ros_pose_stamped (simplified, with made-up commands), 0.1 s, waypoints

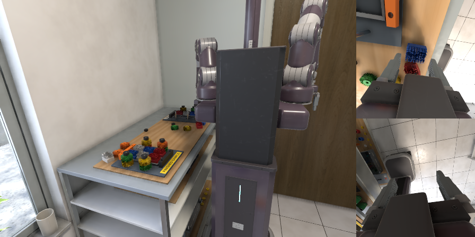R 307 -277 191, 0 0 -100, 0 -100 0, 94. L 384 325 73, -1 0 -100, -3 -100 0, 66. Base. Camera -877 -32 494, 87 38 -31, 38 -92 -5
right_pose: {position: {x: 0.3066, y: -0.2771, z: 0.1909}, orientation: {x: -1.000, y: 0.000, z: 0.001, w: 0.000}}
right_gripper: {position: 0.0940}
left_pose: {position: {x: 0.3838, y: 0.3249, z: 0.0734}, orientation: {x: -1.000, y: 0.015, z: 0.003, w: 0.000}}
left_gripper: {position: 0.0662}
base: {forward: 0.0000, left: 0.0000, turn_left: 0.000}

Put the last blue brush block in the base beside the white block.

right_pose: {position: {x: 0.3065, y: -0.2764, z: 0.1911}, orientation: {x: -1.000, y: 0.000, z: 0.000, w: 0.000}}
left_pose: {position: {x: 0.3836, y: 0.3249, z: 0.0622}, orientation: {x: -1.000, y: 0.017, z: 0.003, w: 0.000}}
base: {forward: 0.0002, left: 0.0000, turn_left: 0.000}
